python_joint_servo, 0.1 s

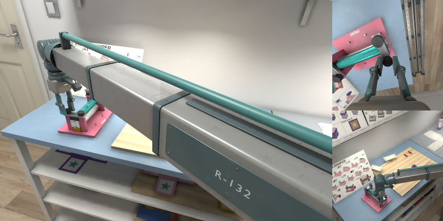R joints 32 90 204 204 0 -90 164, 786 -455 114, -1 1 -100, 28 96 0, 25. Torso joints 635. Base. Camera 279 109 529, 17 -84 -52, -97 -23 5
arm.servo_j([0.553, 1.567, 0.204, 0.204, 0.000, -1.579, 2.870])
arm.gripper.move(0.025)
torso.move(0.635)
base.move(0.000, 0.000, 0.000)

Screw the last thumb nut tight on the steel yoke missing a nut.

arm.servo_j([0.553, 1.567, 0.204, 0.204, -0.004, -1.578, 2.461])
arm.gripper.move(0.040)
